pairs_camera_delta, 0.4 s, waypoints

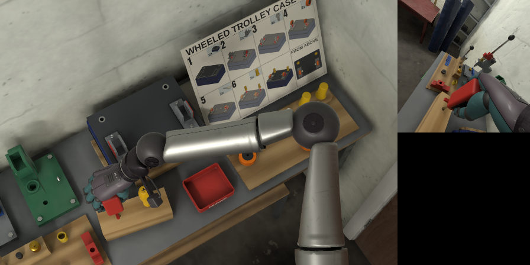R -215 170 1443, -7 43 90, -94 26 -20, 37, tips 15 19 126, 25 70 125, 4 71 124, -12 84 122, -28 85 110. Base. Camera 2330, -1 -42 -91

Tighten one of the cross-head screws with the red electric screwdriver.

position x=+2 y=-59 z=-65 rotation rx=-0.3 ry=+0.6 rz=+0.3 grip=-14 thumb thumb_x=+1 thumb_y=+26 thumb_z=-5 index index_x=-1 index_y=-11 index_z=-3 middle middle_x=+0 middle_y=-11 middle_z=-4 ring ring_x=+0 ring_y=+0 ring_z=+0 little little_x=+0 little_y=+0 little_z=+0 | base forward=-1 left=+0 turn_left=+0.0
